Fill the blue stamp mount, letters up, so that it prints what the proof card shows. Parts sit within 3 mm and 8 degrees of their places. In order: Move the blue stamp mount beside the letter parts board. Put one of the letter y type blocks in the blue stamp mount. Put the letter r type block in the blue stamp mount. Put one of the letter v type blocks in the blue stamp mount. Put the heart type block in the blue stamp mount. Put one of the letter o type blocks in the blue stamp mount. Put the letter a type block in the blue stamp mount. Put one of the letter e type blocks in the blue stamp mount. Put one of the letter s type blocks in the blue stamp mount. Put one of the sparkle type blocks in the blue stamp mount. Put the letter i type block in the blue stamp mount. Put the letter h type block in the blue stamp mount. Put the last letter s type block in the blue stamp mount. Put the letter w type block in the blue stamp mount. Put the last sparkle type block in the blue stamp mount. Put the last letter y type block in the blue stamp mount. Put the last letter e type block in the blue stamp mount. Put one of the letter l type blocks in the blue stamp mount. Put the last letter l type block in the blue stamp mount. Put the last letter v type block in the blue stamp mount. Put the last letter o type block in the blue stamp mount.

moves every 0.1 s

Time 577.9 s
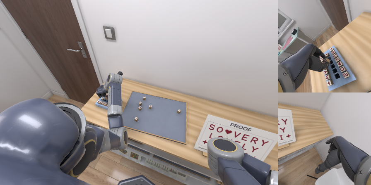C547 R634610235500600500598500519072t515488623i515606624m506544575r490540566l478539560e567600273 L442654383500600499593500462003t515466625i515439626m507455564r490458558l478459552e475627298 E532547

L496503500501497500500
hold
hold
hold
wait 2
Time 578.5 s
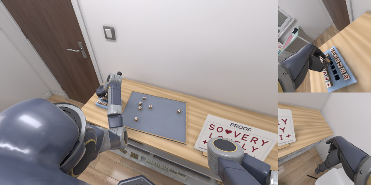C547 R634610235500600500598500519072t515488623i515606624m506544575r490540566l478539560e567600273 L441655383500600500593500464003t515466625i515439626m507455564r490458558l478459552e474627298 E532547

L501499499
hold
hold
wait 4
L500504499
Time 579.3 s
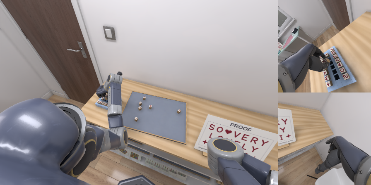C547 R634610235500600500598500519072t515488623i515606624m506544575r490540566l478539560e567600273 L441655383500600500593500463003t515466625i515439626m507455564r490458558l478459552e475627298 E532547

L500508499500499500500
L499510499
L499510499
L499509499
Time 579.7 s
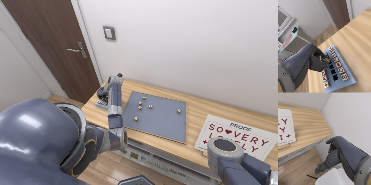C547 R634610235500600500598500519072t515488623i515606624m506544575r490540566l478539560e567600273 L441659383500600500593500464003t515466625i515439626m507455564r490458558l478459552e474627297 E532547

L500507499
L500506499
L500505499
L500504499
